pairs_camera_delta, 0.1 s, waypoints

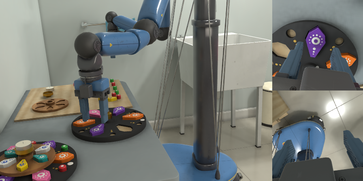R -132 -224 1848, 6 95 30, 14 -30 94, 94. L -126 83 918, 6 95 29, -94 -5 34, 54. Base. Camera 1207, -6 -95 -30

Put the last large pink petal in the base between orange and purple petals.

R: position x=+0 y=+0 z=+0 rotation rx=-0.2 ry=-0.4 rz=-0.3 | L: position x=-23 y=-32 z=+73 rotation rx=+0.6 ry=+8.1 rz=+2.4 | base forward=+0 left=+1 turn_left=+0.0
